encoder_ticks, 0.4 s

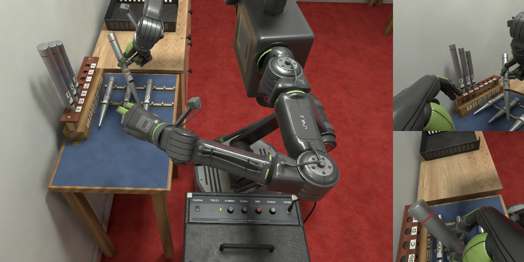R joints 112 6 -105 91 -91 101 39, 507 -30 1001, 71 5 -70, -41 -78 -47, 20, tips 15 27 124, 24 62 126, 7 62 125, -10 42 56, -22 42 51. L joints 97 90 -91 113 139 -37 -21, 442 276 1050, 14 -63 -76, -82 36 -45, 69, tips 15 -5 124, 24 -88 126, 6 -89 125, -10 -40 66, -21 -39 60. Torso joints 360. Base. Camera 356 858 1717, -8 -61 -79, -99 11 1
3323,2112,857,3089,1010,3198,2494,20,15,27,124,24,62,126,7,62,125,-10,42,56,-22,42,51,3150,3076,1008,3329,3626,1631,1812,69,15,-5,124,24,-88,126,6,-89,125,-10,-40,66,-21,-39,60,360,0,0,2048

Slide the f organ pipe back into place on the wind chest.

3380,2107,804,3139,880,3167,2441,5,17,48,117,22,50,122,6,52,121,-10,42,56,-21,41,51,3151,3076,1008,3329,3625,1631,1814,69,15,-5,124,24,-89,126,6,-89,125,-10,-40,65,-21,-39,60,360,0,0,2048
